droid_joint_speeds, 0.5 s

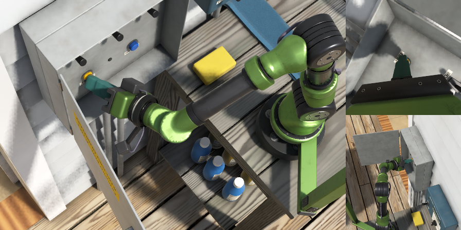R joints -12 12 16 118 -113 64 157, 487 52 1145, 81 -47 -35, 55 43 72, 0. Camera 369 528 2262, -5 -36 -93, -99 -10 9

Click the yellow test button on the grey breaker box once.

[-0.25, -0.15, 0.16, 0.15, 0.15, 0.38, -0.12, 0.57]
